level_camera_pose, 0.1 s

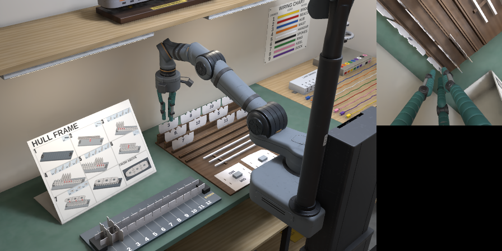R -77 1008 1700, -1 100 0, 66 1 -75, 21. Base. Camera 1125, 0 53 85, 100 -1 0
R481752675499600500566501425021 B500500500

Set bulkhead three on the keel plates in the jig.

R481756675499600500566501425025
